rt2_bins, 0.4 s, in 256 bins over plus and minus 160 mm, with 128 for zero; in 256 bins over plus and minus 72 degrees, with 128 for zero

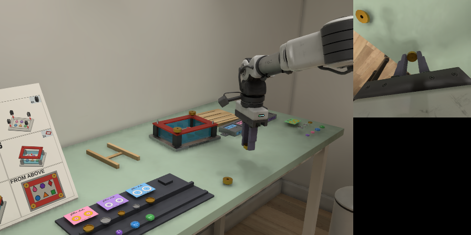R 527 186 66, 0 0 -100, 87 -49 0, 26. Base. Camera -21 1127 499, 63 -71 -32, -74 -67 3

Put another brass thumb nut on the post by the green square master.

0 193 98 144 128 128 169 219 128 128 128
